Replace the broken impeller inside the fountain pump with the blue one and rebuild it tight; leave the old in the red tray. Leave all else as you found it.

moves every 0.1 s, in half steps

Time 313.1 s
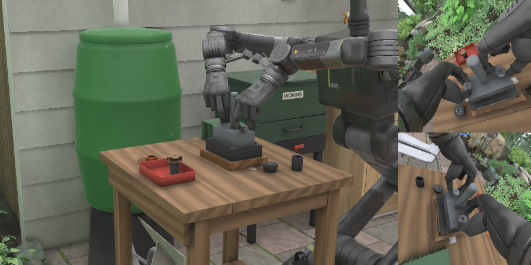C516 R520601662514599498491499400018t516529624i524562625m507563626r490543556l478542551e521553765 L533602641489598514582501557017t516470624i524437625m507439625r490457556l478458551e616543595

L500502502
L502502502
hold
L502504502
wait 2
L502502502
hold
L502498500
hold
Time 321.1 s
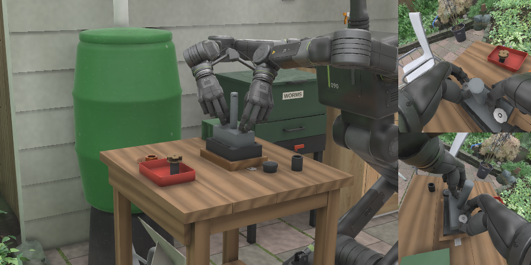C516 R520602662535594500501500400018t515530624i524563626m506564626r490541564l479539557e520561761 L532603642466594500499500600019t516471624i524437625m506436625r490459565l479460558e598543610

R503498503500548500500t502517495i499491497r500500497l501500497 L502498498500548500500t501488497
R503498503500560502500i498490497m500490496r500500497 L501498496500560500500t500488497i499506498m500505499r500500497l501500498e551494452
R503498503500568502500l500500498 L501498496500568500500r500500497l501499498
R503498503500572500500r500500497l500500498 L501498496500572502500l501499498
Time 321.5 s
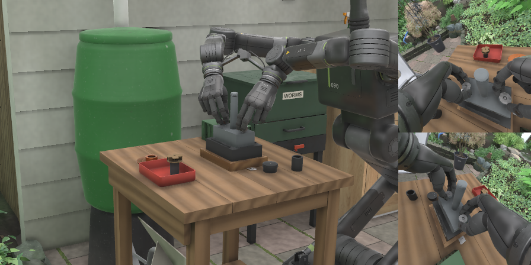C516 R520603663531594489466500406018t515531624i524563626m507564625r491540561l479539555e521555769 L532603642468594511534500594018t515471624i524438625m506437625r490460562l479460556e607543601

R505498503500574498500 L501498496500572502500t501486496i499507498m500506498r500500497l500500498
R505498505502572500500t503517495r499500497l500501498 L499498496500572500500t501484496l500500498e562512456
R505498505502574500500e505464485 L499498496500574500500t501483495i499508498m499507497r500499497l500500498
R505498503500574500500 L497498497500572500500l500499498
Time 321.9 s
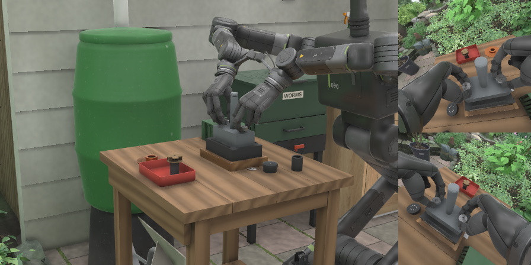C516 R520602663521594474422500438018t515531624i524563626m507564625r490540558l479540552e522546770 L532603641479594527579500561018t516470624i524438625m506437625r490459558l479460553e619545592

R505498503498574500500r500501499l500501499 L500498498502572500500
R505498503500574500500e500484443 L498498498502572500500r499499498l500499499
R504498501500576500500 L498498498502574500500
R506498501500574500500m499491497r500501499l500501499 L498498498500572502500
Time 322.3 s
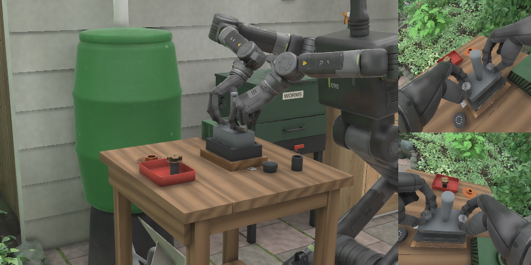C516 R520603663505594466401500483018t516530624i524562626m507563625r490541557l478541551e522543760 L532603641495594534599499517018t516470624i524438626m506437625r490458556l478458551e626548588

R506498501500574500500e508488414 L496498501500574502500
R506498501500574500500 L496498501500574500500
R504498501500572500500r500502499e517488415 L497498503500572500500
R504498501500566500500 L497498503502566500500
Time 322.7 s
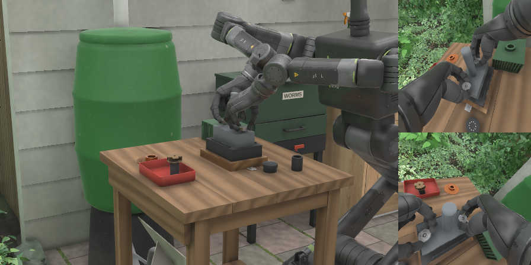C516 R520603662491594467404500527017t516530624i524562626m506563625r490542556l478542551e524541744 L532603641509594532597500474018t516470624i524438626m506437625r490458556l478458551e623556588

R504498501502558500500 L498498502502558500500
R504498501500544500500 L499498504500546500500
R502498502500532500500 L499498504500534500500t499483495i498509497r500499500e467510519
R502498502500518500500 L501496504500520498500
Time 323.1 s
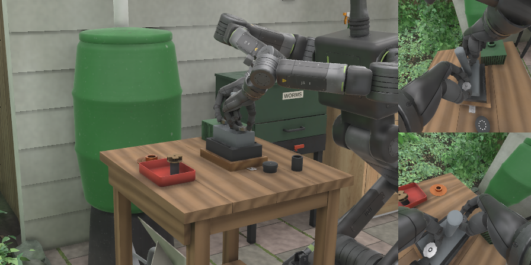C516 R520603662480594472418500558017t516530624i524562626m506563625r490543556l478542551e527541734 L532603641519594528582501443018t516470624i524437626m506437625r490458556l478458551e617561591

hold
hold
hold
Rt501509498i499495499m500496499 L500498502t499492498i499505499m500503499
R500496502500498500500t500499500i500499500m500499500 L500498502500496500500t501500500i500499500m500501500
